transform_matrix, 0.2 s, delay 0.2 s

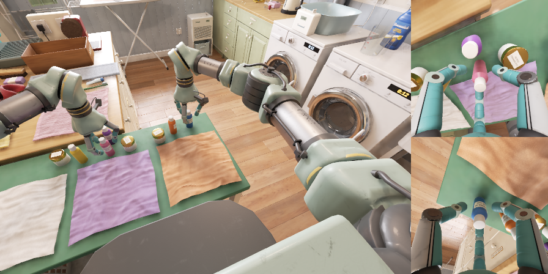R 643 -159 64, 0 0 -100, -1 100 0, 53, tips 0 -35 147, 30 17 147, -30 17 147. L 605 169 64, 0 0 -100, 18 -98 0, 53, tips 0 35 147, 30 -17 147, -30 -17 147. Base. Head -21 48. Camera 101 -28 554, 62 -24 -75, -36 -93 0
right matrix: -1.000 -0.008 -0.002 0.643 -0.008 1.000 -0.002 -0.159 0.002 -0.001 -1.000 0.064; gripper: 0.053; thumb: 0.000 -0.035 0.147; index: 0.030 0.017 0.147; middle: -0.030 0.017 0.147
left matrix: 0.983 0.184 0.002 0.605 0.184 -0.983 0.000 0.169 0.002 0.000 -1.000 0.064; gripper: 0.053; thumb: 0.000 0.035 0.147; index: 0.030 -0.017 0.147; middle: -0.030 -0.017 0.147
base: 0.000 0.000 0.000
head: -0.364 0.843

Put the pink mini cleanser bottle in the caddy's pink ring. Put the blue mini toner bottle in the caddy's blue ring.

right matrix: -1.000 -0.008 0.000 0.643 -0.008 1.000 -0.001 -0.159 0.000 -0.001 -1.000 0.057; thumb: 0.000 -0.034 0.147
left matrix: 0.983 0.184 0.004 0.605 0.184 -0.983 0.000 0.169 0.004 0.000 -1.000 0.056; thumb: 0.000 0.034 0.147
